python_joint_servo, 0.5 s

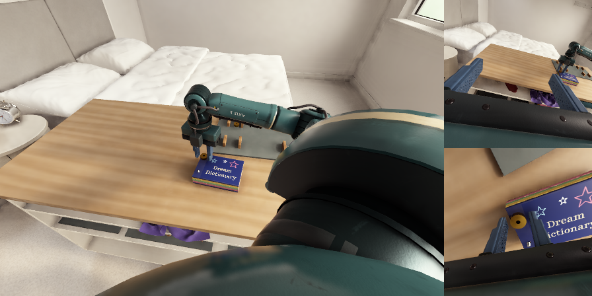R joints 42 56 -43 104 -112 100 102, 436 -319 54, -1 1 -100, -91 -41 1, 35. L joints 1 38 47 115 -67 82 -40, 390 371 311, 65 -76 -7, -76 -65 -1, 110. Torso joints 330. Base. Head -45 44. Camera 87 -58 502, 51 -51 -69, -71 -71 0
right.servo_j([0.742, 0.975, -0.756, 1.816, -1.959, 1.747, 1.775])
right.gripper.move(0.035)
left.servo_j([0.017, 0.665, 0.826, 2.000, -1.175, 1.434, -0.704])
left.gripper.move(0.110)
torso.move(0.330)
base.move(0.000, 0.000, 0.000)
head.move(-0.786, 0.766)

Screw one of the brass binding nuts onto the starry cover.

right.servo_j([0.815, 1.013, -0.864, 1.820, -1.919, 1.692, 0.712])
left.servo_j([0.017, 0.665, 0.826, 1.999, -1.175, 1.434, -0.705])
head.move(-0.784, 0.767)
